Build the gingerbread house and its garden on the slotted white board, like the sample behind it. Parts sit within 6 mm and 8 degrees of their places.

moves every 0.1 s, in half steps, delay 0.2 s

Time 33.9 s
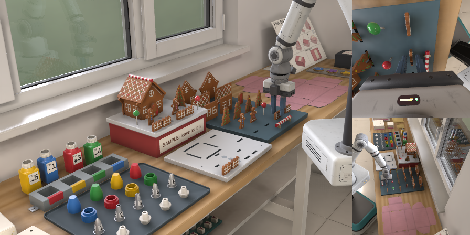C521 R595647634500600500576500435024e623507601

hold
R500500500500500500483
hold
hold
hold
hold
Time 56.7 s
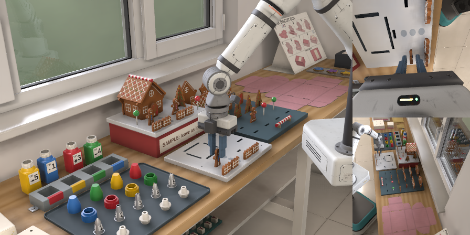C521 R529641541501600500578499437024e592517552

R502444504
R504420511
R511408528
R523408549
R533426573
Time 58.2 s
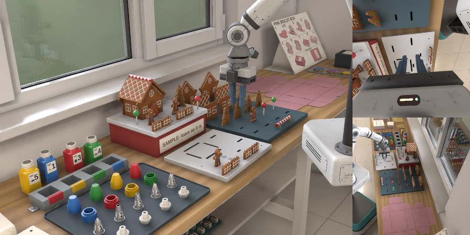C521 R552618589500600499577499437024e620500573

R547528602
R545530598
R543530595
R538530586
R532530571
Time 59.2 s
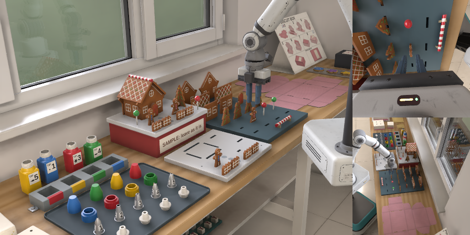C521 R570633628500600499577499436024e619505592

hold
hold
R499512498
R499526498
R499536498
R500532500501500502500
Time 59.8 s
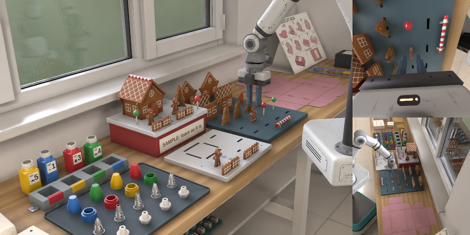C521 R570635628500600499576499435024e617506593

R502522499
R500514500
hold
hold
hold
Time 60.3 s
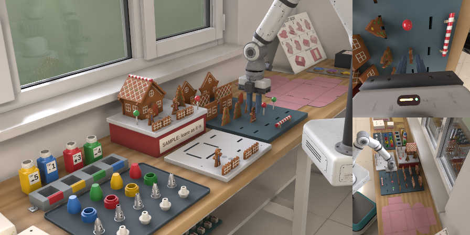C521 R570641628500600500576500435024e614508595

R502500499500500500483
hold
R500500500
hold
R500496500
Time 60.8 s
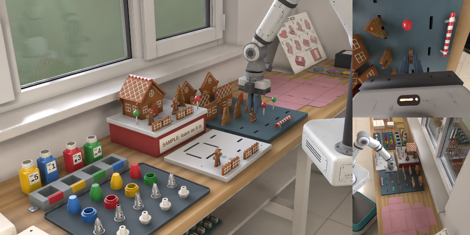C521 R570641628500600500576500435007e614508595

R500482500
R500464496
R492446477
R484440454
R475450427500498500500
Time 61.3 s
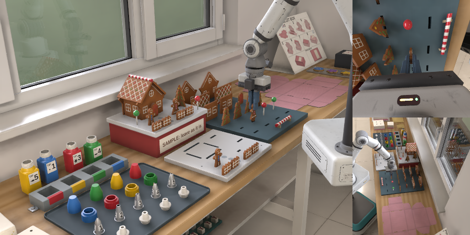C521 R570635627500600500576500435007e618505591

R470466409
R467484399
R464494397
R465502396499498498500
R465506396
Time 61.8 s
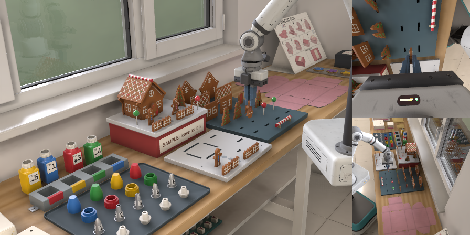C521 R562627605500600500577500436007e620501579

R465510396498498501500
R464512399498498501500
R466514402
R469518410
R475522425
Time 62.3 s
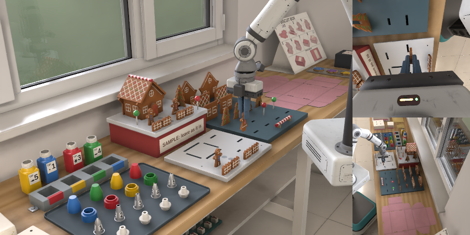C521 R553629579501600500578500437007e614503569

R481524442
R488522466
R496522484
R498514496
hold
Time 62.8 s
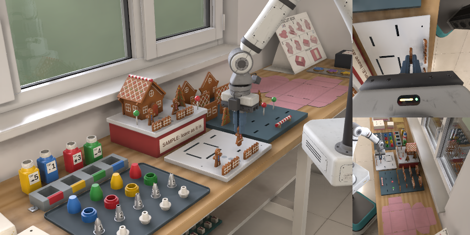C521 R549635566500600500578500437007e608506564

hold
hold
R502504499
R502510499
R502514499
R500514500
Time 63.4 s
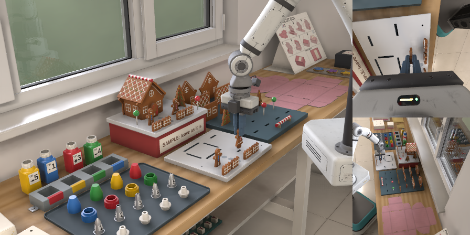C521 R549636566500600500578500437007e607506564

R500516500
R500516500
R500514500
R500510500
hold
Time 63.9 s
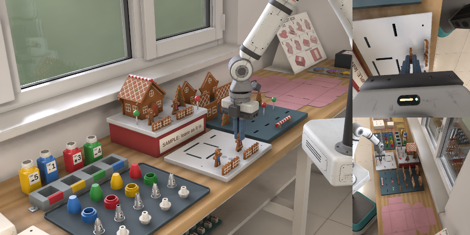C521 R549640566500600500578500437007e604508564

hold
R500500500500500500531
hold
hold
hold
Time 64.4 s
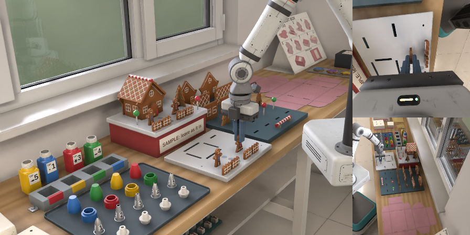C521 R549641566500600500578500437014e603508564

hold
hold
R500496500
R500482500
R502466504
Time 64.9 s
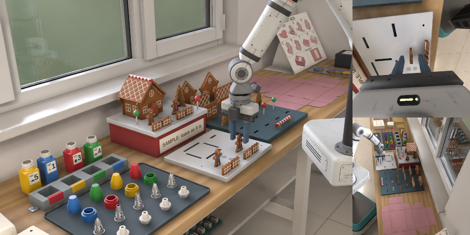C521 R549641566500600500578499437038e603508564

R513456527
R528458555
R541470582
R548482595
R548490599
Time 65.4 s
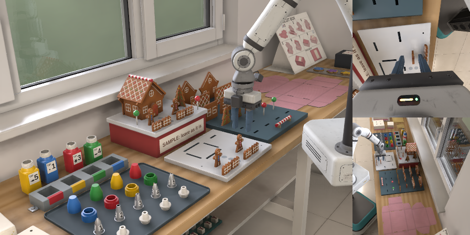C521 R554632575500600499578500437038e613503568

R549492601
R551494600
R551496600
R549496601502502499500
R549498601
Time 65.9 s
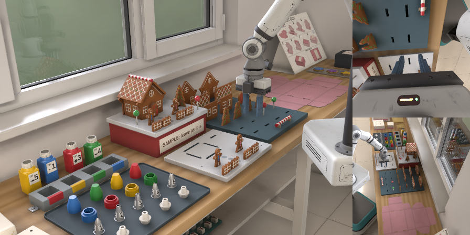C521 R566630600500600499578500437038e621501578

R549498601
R551500600
R551500600
R549500601502502499500
R547502602
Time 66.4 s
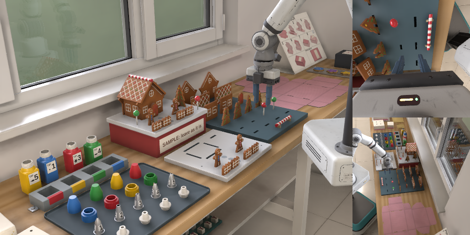C521 R579630625500600499577500436038e626501588

R549504601
R549506596
R545508589
R537512575
R528514560
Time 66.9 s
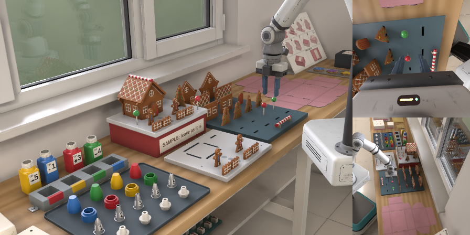C521 R592631650500600499577500436038e629504600

R520516539
R512518521
R505512509
hold
hold
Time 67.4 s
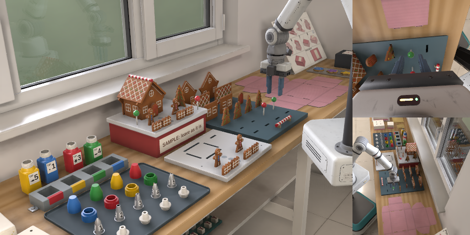C521 R596635659500600500577500436038e629507607

R499510498
R499522498
R499530498
R497528499
R499520498
R500512500
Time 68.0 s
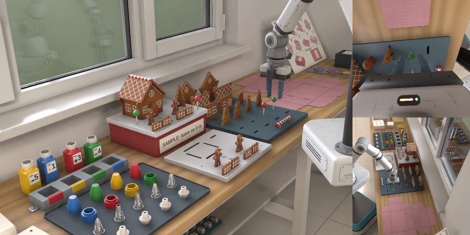C521 R596639659500600500577500436038e627510609

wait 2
R500500500
hold
R500500500500502500480
hold
R500500500500500500500
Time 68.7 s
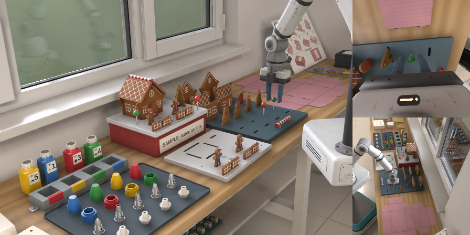C521 R596641659500600500576500435038e627510610

hold
hold
hold
R500496500
R499478498500500500497
R498456496
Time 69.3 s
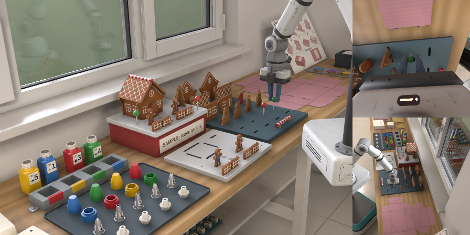C521 R596641659500600500576500435020e627510610

R490430485
R481416469
R464418447
R452432426
R442452411
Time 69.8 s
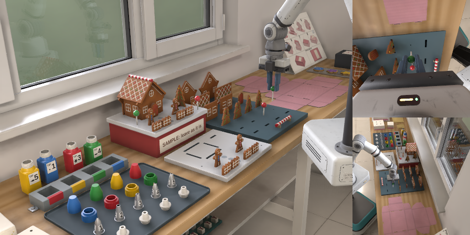C521 R592625653500600500576500435020e631503598

R439468406
R437484402
R434492402
R433500400498498501500
R433504400
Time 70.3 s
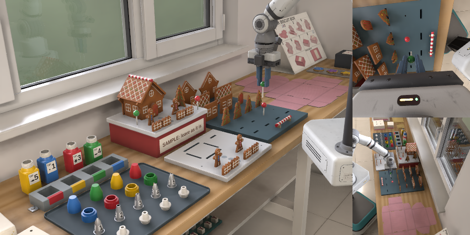C521 R576617630501600500576500435020e630499584

R433510400
R433514400
R433516400
R436518401
R436520401498498501500
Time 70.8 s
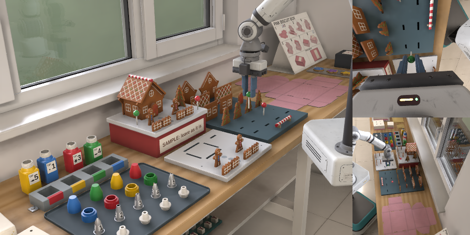C521 R560619605501600500577500436020e623500577

R434522402
R433522400
R434522402
R436522401
R434522402
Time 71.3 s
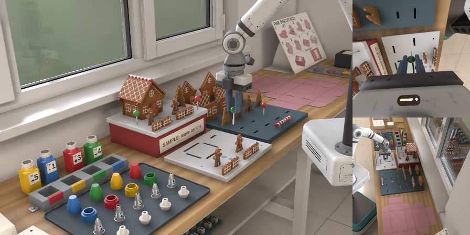C521 R543624580501600500578500437020e611504569

R434524402
R435526403
R438526404
R441526409498498501500
R450526422
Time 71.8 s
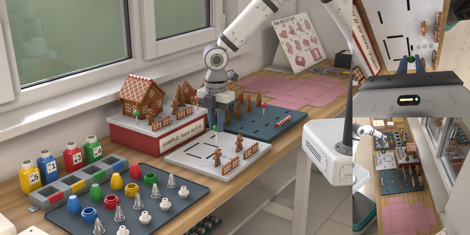C521 R526630555501600500577499437020e597513559

R459528438
R473526460
R486524478
R494514494
hold
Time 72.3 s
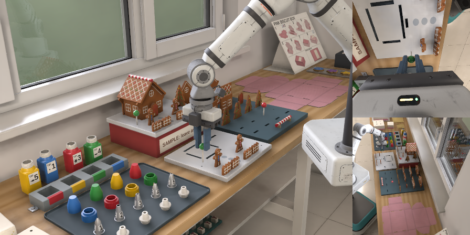C521 R517637541501600499578499437020e588521552

R500500500
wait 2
R500500500
R500502500
R500506500
R500508500
R500512500
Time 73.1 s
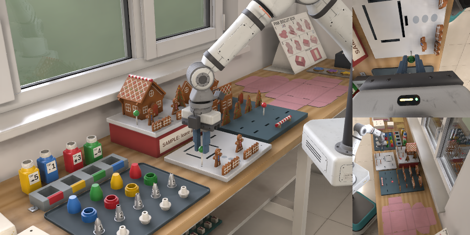C521 R517638541500600499578499437020e588521552

R500514500
R500514500
R500510500
hold
R501502502
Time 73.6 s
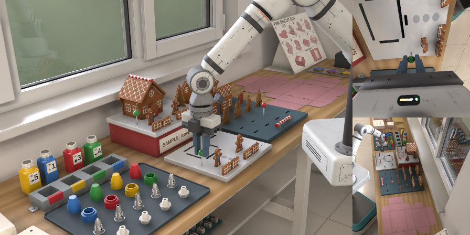C521 R517641541500600499578499437020e586523552

hold
hold
R500500500500500500518
hold
hold
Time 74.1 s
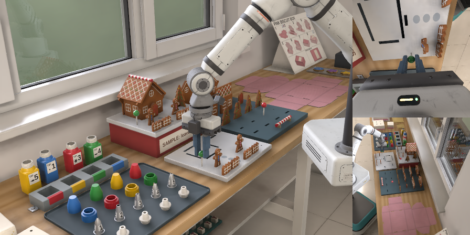C521 R517641541500600499578499437020e586523552

hold
hold
hold
R500496500
R500482500
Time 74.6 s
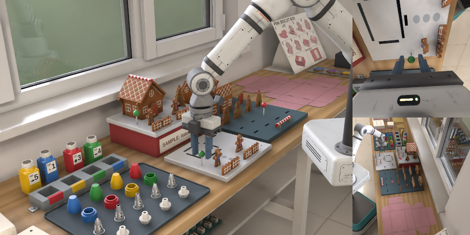C521 R517641541500600499578499437038e586523552

R501462502
R507436512
R517420527
R533424552
R545440573
